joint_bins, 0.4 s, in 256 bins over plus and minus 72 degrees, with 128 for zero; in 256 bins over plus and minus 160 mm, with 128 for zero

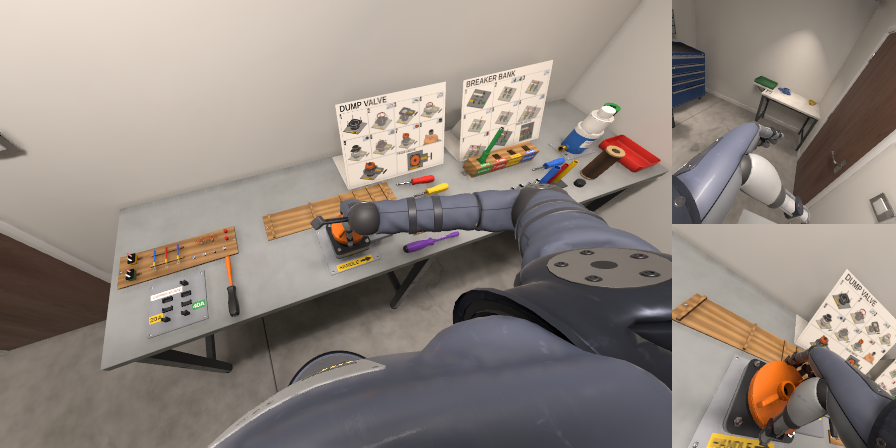R joints 41 49 -78 113 13 -74 89, 472 -210 975, 0 0 -100, 97 -26 0, 94, tips 15 -10 124, 21 100 126, 5 99 126, -12 95 122, -27 95 107. L joints -1 139 22 138 -97 103 14, 398 404 1464, 74 40 -54, 48 -88 0, 96, tips 15 12 123, 21 -106 124, 4 -106 125, -13 -107 122, -28 -104 102. Torso joints 917. Base. Head -22 57. Camera 114 -26 1614, 50 -21 -84, -38 -92 0

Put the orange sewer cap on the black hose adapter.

122 103 144 111 131 75 176 210 128 128 128 128 129 127 128 128 128 128 128 128 128 128 128 128 128 128 128 128 128 128 255 128 128 128 128 128 128 128 128 128 128 128 128 128 128 128 129 128 128 128 128 128
